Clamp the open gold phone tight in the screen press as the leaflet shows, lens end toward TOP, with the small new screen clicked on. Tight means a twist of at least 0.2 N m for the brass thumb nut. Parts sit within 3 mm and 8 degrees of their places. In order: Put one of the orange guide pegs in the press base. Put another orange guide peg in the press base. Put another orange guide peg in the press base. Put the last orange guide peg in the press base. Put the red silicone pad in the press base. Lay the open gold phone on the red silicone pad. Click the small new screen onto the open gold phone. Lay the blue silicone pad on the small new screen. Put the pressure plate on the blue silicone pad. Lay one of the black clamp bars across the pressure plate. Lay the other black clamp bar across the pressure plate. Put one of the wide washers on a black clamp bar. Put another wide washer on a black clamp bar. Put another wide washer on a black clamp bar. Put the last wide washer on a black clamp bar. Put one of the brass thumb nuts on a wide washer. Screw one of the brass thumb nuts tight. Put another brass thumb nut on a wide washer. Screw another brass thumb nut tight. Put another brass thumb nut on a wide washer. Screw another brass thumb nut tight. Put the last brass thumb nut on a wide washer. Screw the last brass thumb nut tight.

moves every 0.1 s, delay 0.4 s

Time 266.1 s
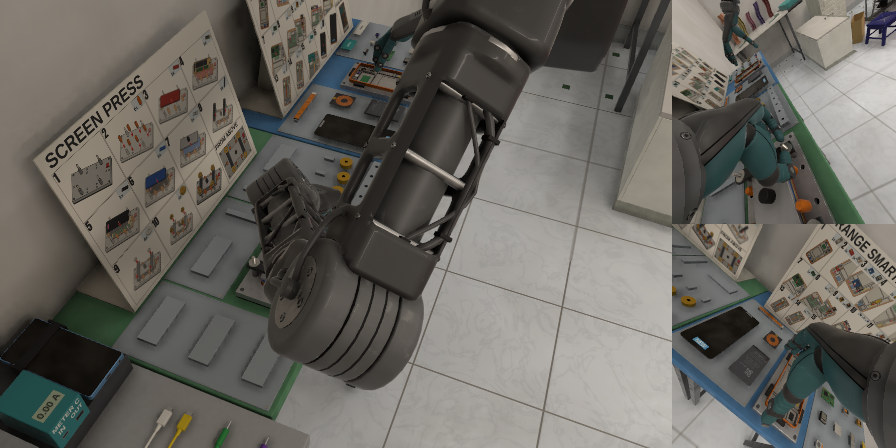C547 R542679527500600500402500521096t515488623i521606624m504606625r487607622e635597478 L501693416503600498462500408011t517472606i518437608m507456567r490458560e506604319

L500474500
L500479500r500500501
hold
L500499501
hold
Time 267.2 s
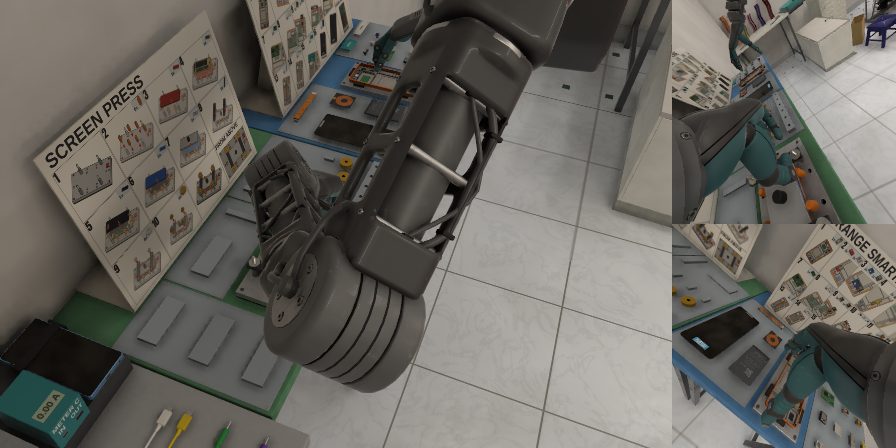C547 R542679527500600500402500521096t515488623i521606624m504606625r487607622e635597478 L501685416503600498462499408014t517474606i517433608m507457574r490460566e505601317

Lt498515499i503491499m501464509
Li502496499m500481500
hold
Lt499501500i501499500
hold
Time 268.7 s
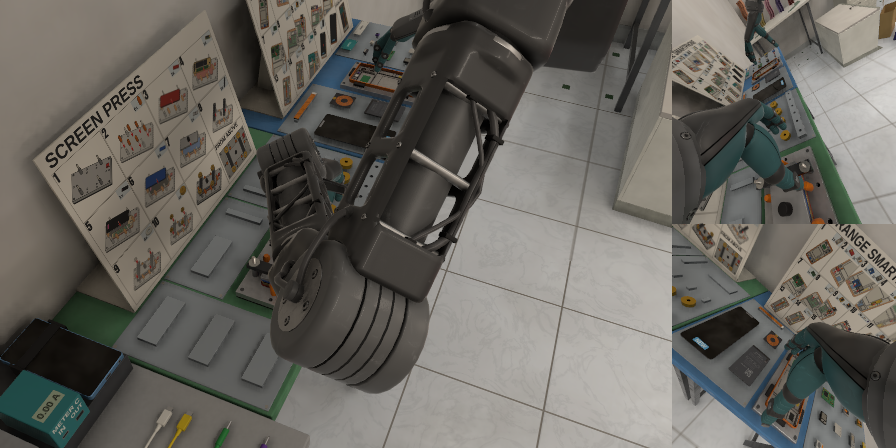C547 R542679527500600500402500521096t515488623i521606624m504606625r487607622e635597478 L501682423503600498480499402078t515499624i524407626m506406625r490460566e507603318

L501518518500484502500t500499500i500501500m500501500
L501524509500494501500t500495499i500503499m500502499r500500498
L500521503t500502500i500501500m500501500r499500500
L500513501t500496500i500505500m500505500r500500499
Lt500499500r500500501
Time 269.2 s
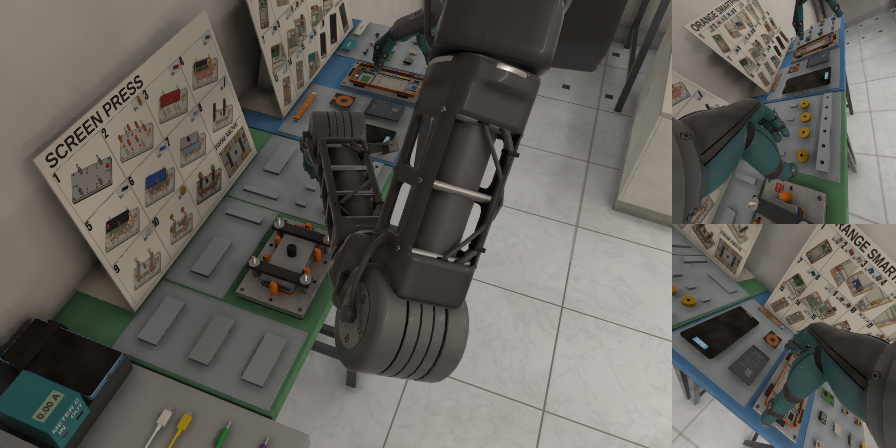C547 R542679527500600500402500521096t515488623i521606624m504606625r487607622e635597478 L502684440500600500528500404042t515481624i524423626m506425625r490460566e519619327

L500502500t500497500i500501500m500501500
Lt500493499i500503499m500502499r500499498
Lt500499500i500501500m500501500r500500501
Lt500496500i500504500m500503500r500500498
Lt500504501i500500501m500499501r500500502
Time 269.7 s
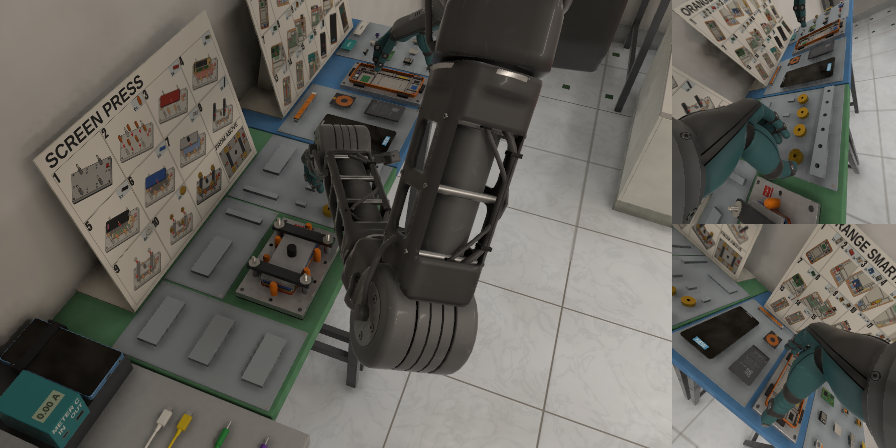C547 R542679527500600500402500521096t515488623i521606624m504606625r487607622e635597478 L502691441500600500530500405037t515479624i524427625m506428625r490460565e522623331

Lr500500501
hold
L500501500t500501500
L500508499
L500515499
L500517499
L500515500
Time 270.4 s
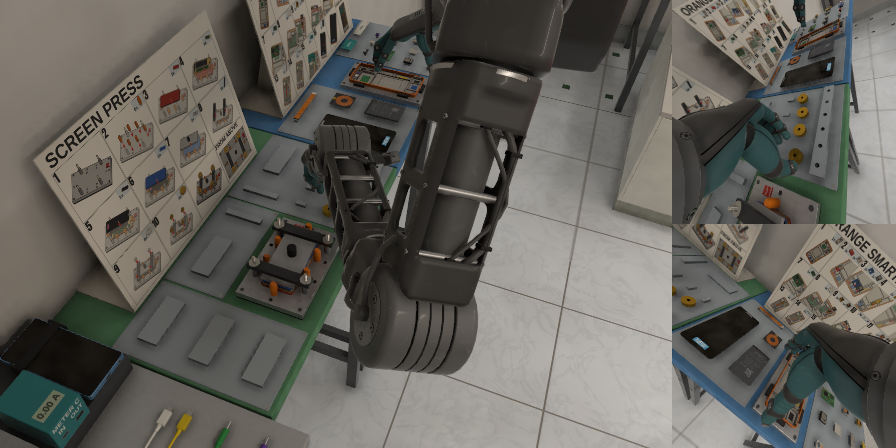C547 R542679527500600500402500521096t515488623i521606624m504606625r487607622e635597478 L502692441500600500530500405036t515479625i524428626m506428625r490460566e522623331

L500509500
hold
hold
Lt500493500i500508500m500506500
Lt500487500i500512500m500512500
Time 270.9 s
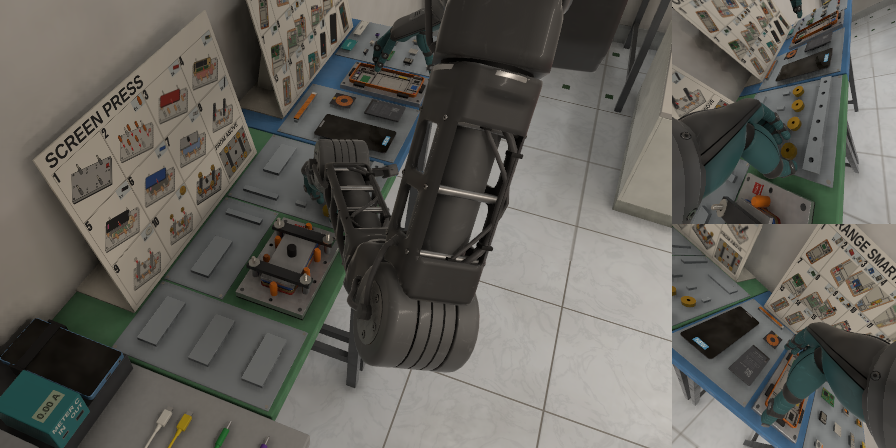C547 R542679527500600500402500521096t515488623i521606624m504606625r487607622e635597478 L502698441500600499530500405035t515478625i524428626m506428625r490460566e523624332

Li500507500m500512500
Lt500495500i500506500m500506500
Lt500496498i500505498m500501499
Lt501490496i499509497m500504497r500500498
Lt502483494i498511496m500507496r500500497
Lt502481494
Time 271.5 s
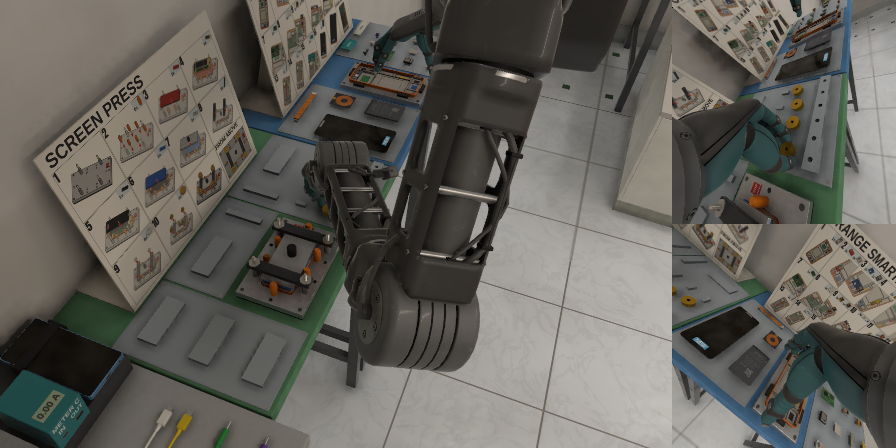C547 R542679527500600500402500521096t515488623i521606624m504606625r487607622e635597478 L502699441500600500530500405019t515471625i524436626m506437626r490460566e523625333

Lr500500497
Lr500500497
Lt503482495i498511497
Lr500500497
hold
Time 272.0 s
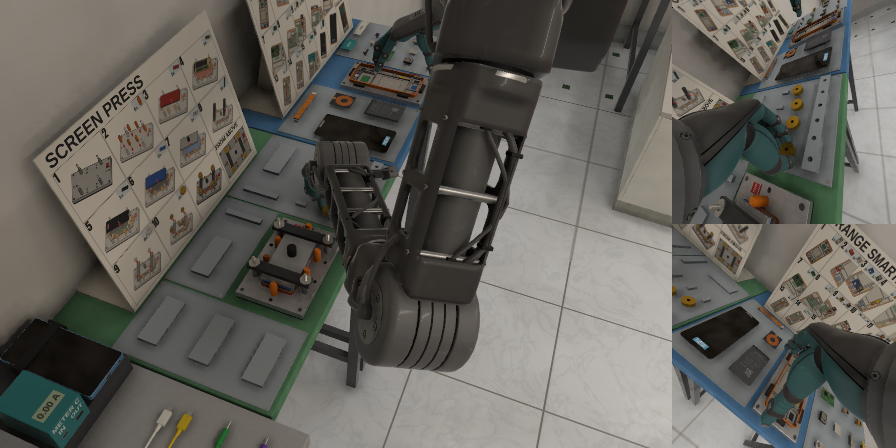C547 R542679527500600500402500521096t515488623i521606624m504606625r487607622e635597478 L502699441500600499530500405017t515470624i524438626m506438624r490460564e523625333

L500498499500499500500r500499497
L500488498500496500500
L500478496500491500500
L500479492500481500500r500499498
L500487488499470500500
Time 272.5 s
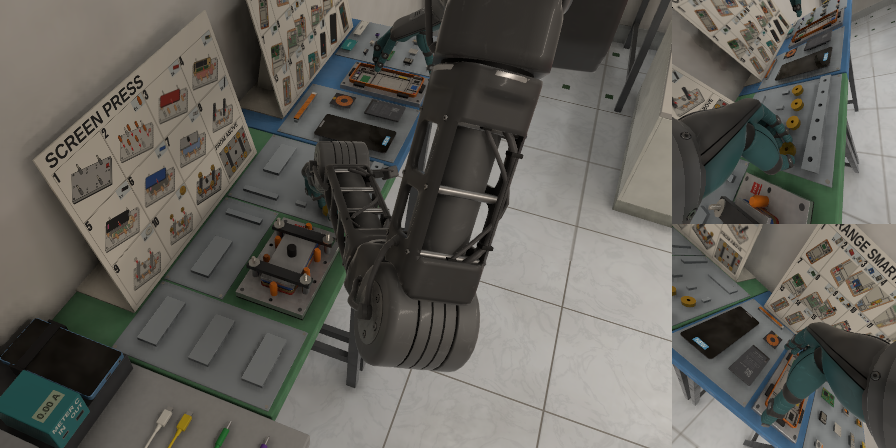C547 R542679527500600500402500521096t515488623i521606624m504606625r487607622e635597478 L502699441500600500530500405017t515470624i524437626m506438624r490460560e523625333

L501492486499464500500
L500493485500463500500
L499493485500463500500
L500493485500463500500
L500492486499463500500e544503521
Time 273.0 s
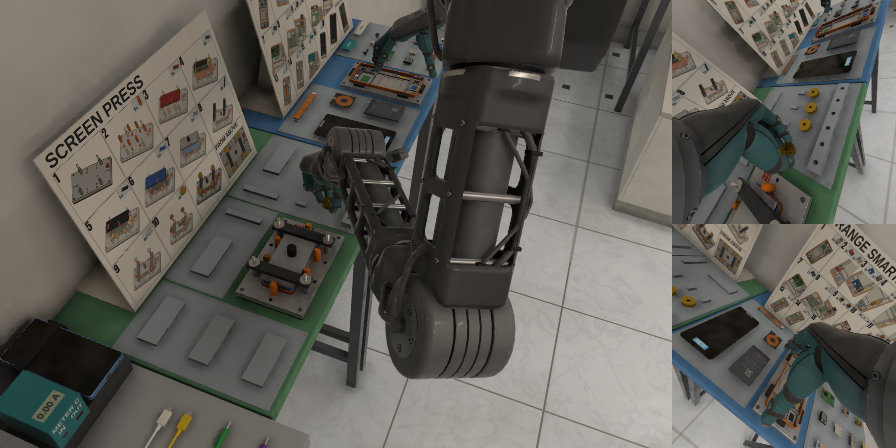C547 R542679527500600500402500521096t515488623i521606624m504606625r487607622e635597478 L502691438500600499553499415017t515470624i524437626m506438624r490458556e534625330

L500493485499464501500e540503524
L499493485499464501500e538503528
L501493485499463500500e536502531
L500492486500463500500e531501534
L500493486500463500500e527501536
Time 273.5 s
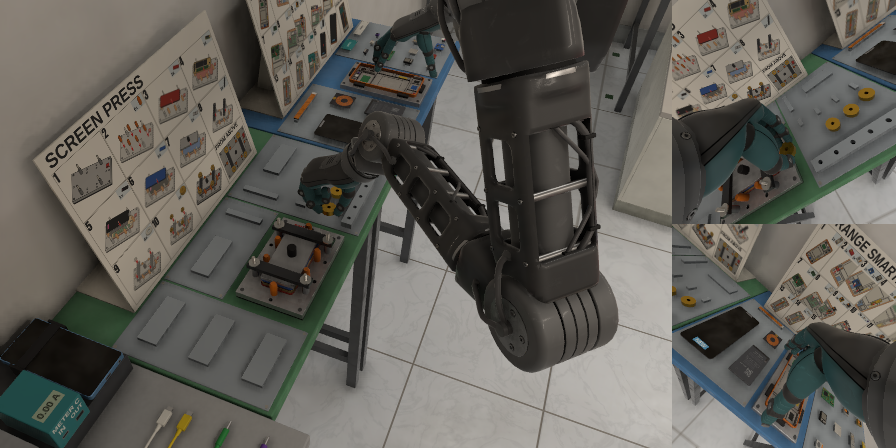C547 R542679527500600500402500521096t515488623i521606624m504606625r487607622e635597478 L502687430501600500594499465017t515470624i524437626m506438624r490458556e559627337

L500493486499463500500e516504532
L501493487499464500500e498508523
L499495488499466500500e491509518
L499497489499471500500e497506521
L500502494500482500500i498512496m500505499r500499500e502503517
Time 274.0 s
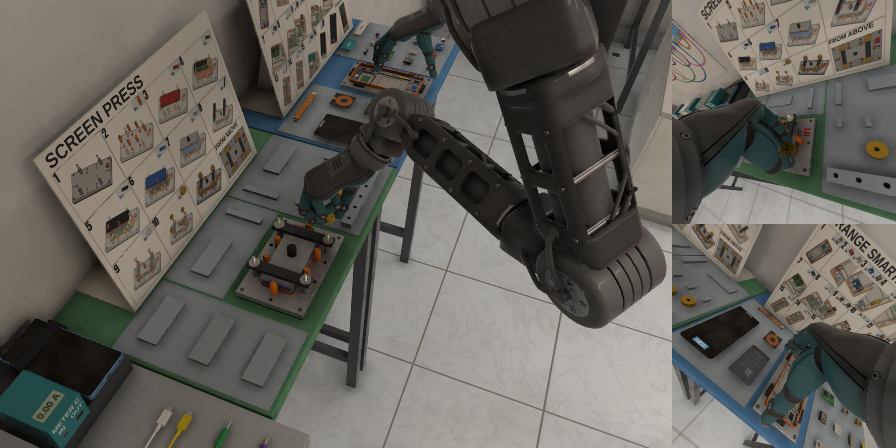C547 R542679527500600500402500521096t515488623i521606624m504606625r487607622e635597478 L502683422501600501596499528017t515470624i524437626m506438624r490458556e576628352

L501506497
L500506498
L500504500499500499500
L500502501
L500500501500500500500
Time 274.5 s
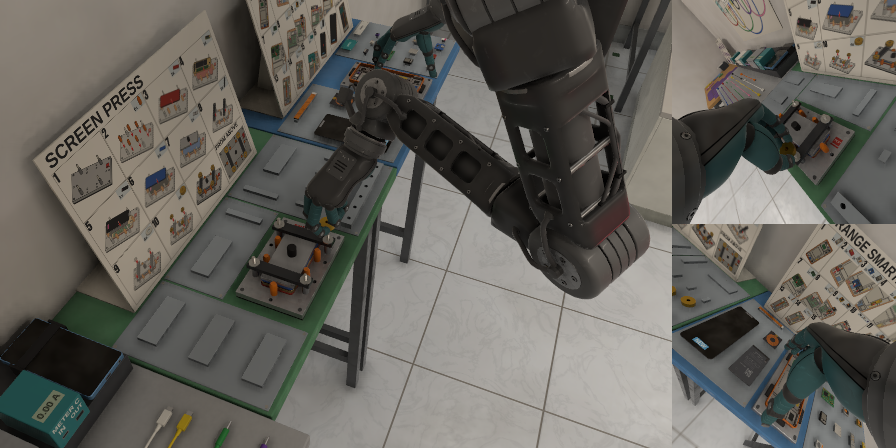C547 R542679527500600500402500521096t515488623i521606624m504606625r487607622e635597478 L502681417500600500568500573017t515470624i524437626m506438625r490458556e576630363

hold
L500500500
hold
hold
hold
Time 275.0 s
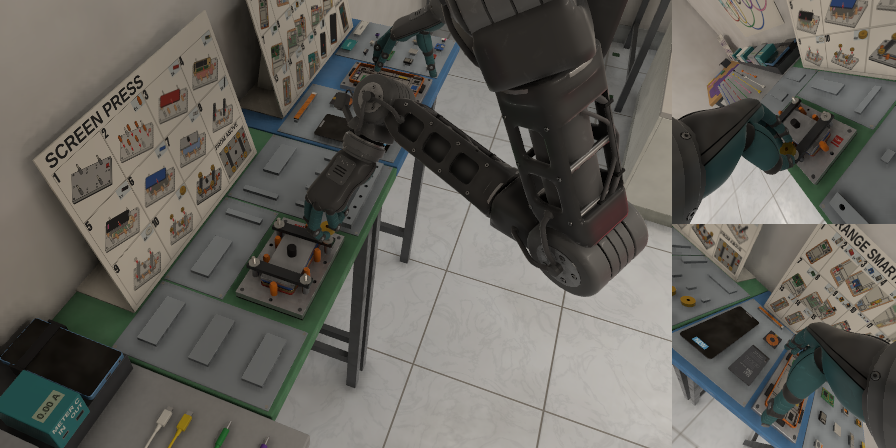C547 R542679527500600500402500521096t515488623i521606624m504606625r487607622e635597478 L502683416501600500568500574017t515469624i524437626m507438625r490457556e576631363

L500501499
L500502499
L500505499
L500506499
L500504499
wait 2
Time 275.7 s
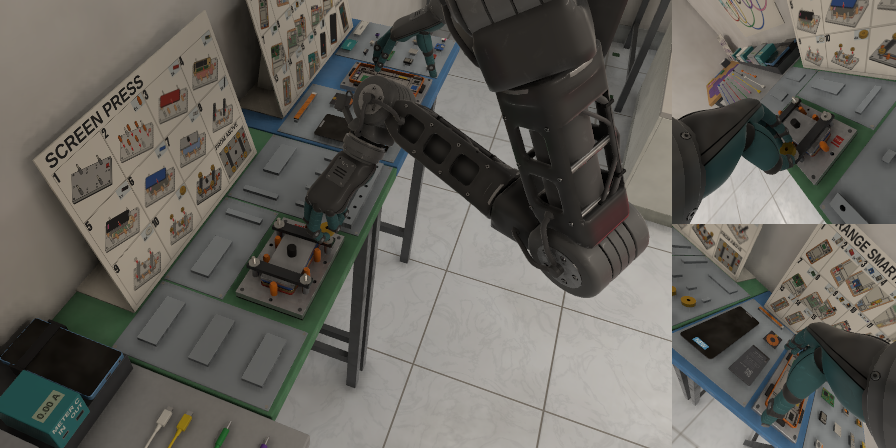C547 R542679527500600500402500521096t515488623i521606624m504606625r487607622e635597478 L502684416500600500568500574017t515469624i524437626m507438625r490457556e576631363

L500504500t504483495
L500507500500504500500
L499505500500523500500
L499501500500544500500e479491442
L499501500500555500500
L499501500501557500500
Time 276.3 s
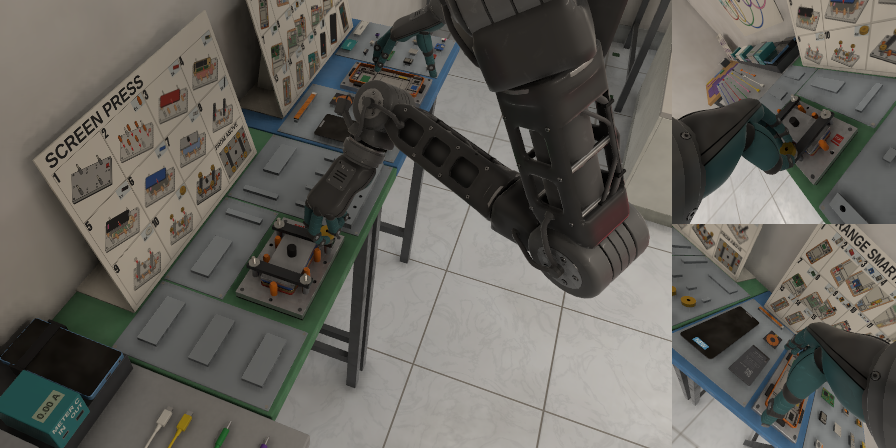C547 R542679527500600500402500521096t515488623i521606624m504606625r487607622e635597478 L502686416501600500568500574017t515470624i524437626m507438625r490457556e576631363

L499501501501558500500e449473431
L500501500501555500500t501487496i499509497m500503499
L500501500501536500500t500495499i500503499m500501500
Lt500501500i500499500m500499500
Lt499503500i499497500m500497500
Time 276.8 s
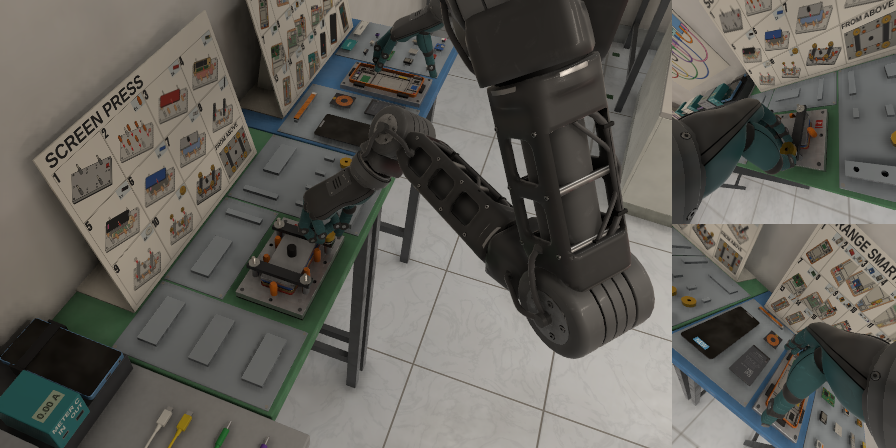C547 R542679527500600500402500521096t515488623i521606624m504606625r487607622e635597478 L502687415500600499599500513017t517470625i524437626m506439625r490457556e565625337

Lt499505500i499495500m500494500
Lt499507500i500492500m500490500r500502504
Lt499504500i500495500m500493500r500503506
Lr500503507
Lt499499499r500501506
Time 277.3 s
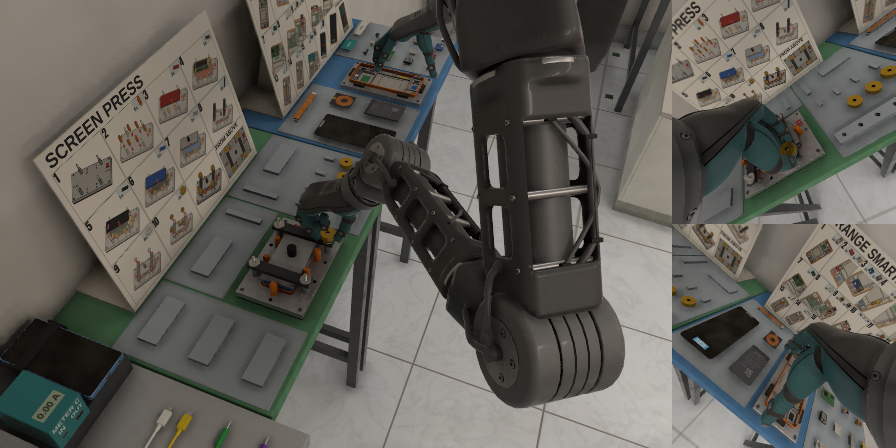C547 R542679527500600500402500521096t515488623i521606624m504606625r487607622e635597478 L502687415500600500592500462020t517472625i524435626m506438625r490457556e550617321

hold
Lt499500500
Lr500500501
L500500501r500500501
hold
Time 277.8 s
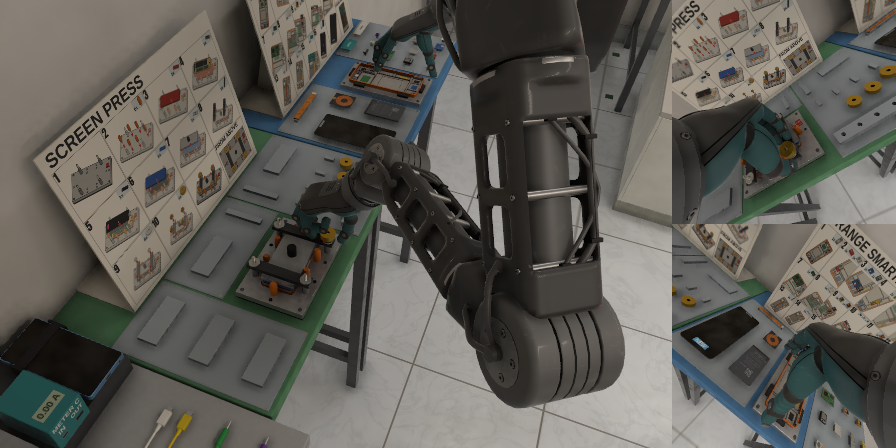C547 R542679527500600500402500521096t515488623i521606624m504606625r487607622e635597478 L502687415500600500592500462033t516477625i523429626m507429625r490460563e550617321

Li500501499
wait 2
L489500497
L479500495499501500500
L478500497
L483499501t500496499
